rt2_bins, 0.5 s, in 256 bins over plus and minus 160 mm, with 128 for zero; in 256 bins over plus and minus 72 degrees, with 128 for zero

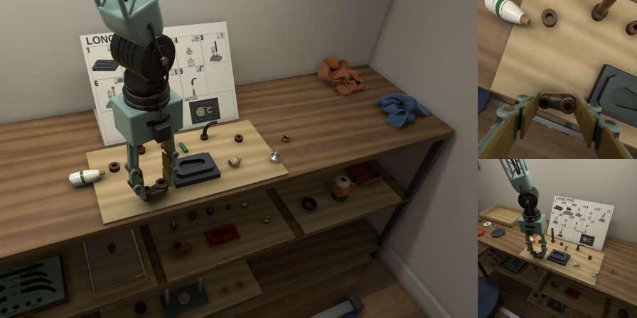R 597 306 65, 0 0 -100, 97 25 0, 62. Camera 453 -324 732, 37 64 -67, 90 -43 9

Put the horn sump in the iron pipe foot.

0 142 134 169 128 128 171 179
